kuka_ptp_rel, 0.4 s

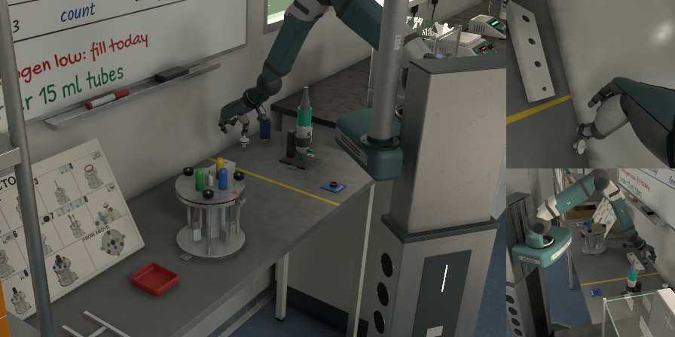R joints -35 51 104 -19 -34, 559 344 111, 35 -17 -92, 47 88 2, 26, tips 15 18 125, 15 76 126, 6 44 75. Torso joints 747. Base. Camera -1306 891 956, 85 -28 -45, -30 -95 2

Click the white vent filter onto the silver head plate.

PTP_REL {A1 6.42, A2 8.03, A3 -10.48, A4 1.31, A5 -5.58}
